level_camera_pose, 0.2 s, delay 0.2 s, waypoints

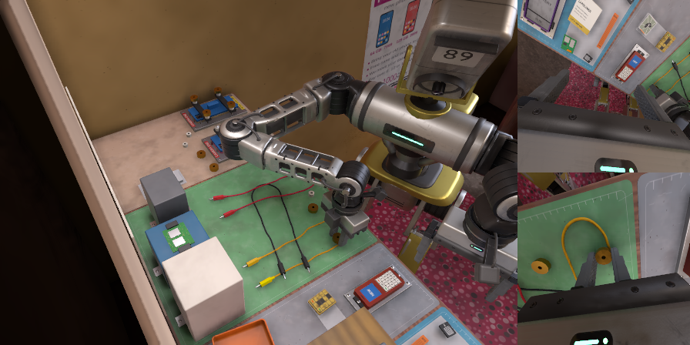R 193 777 539, 0 100 0, 51 0 -86, 25. L 331 577 324, 0 100 0, -79 0 62, 110. Base. Camera 794, 0 71 70, 100 1 0
R548694385500600500551500414025 L583644331500600500421500562110 B500500500

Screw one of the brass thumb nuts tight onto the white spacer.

R544680388500600500552500414000
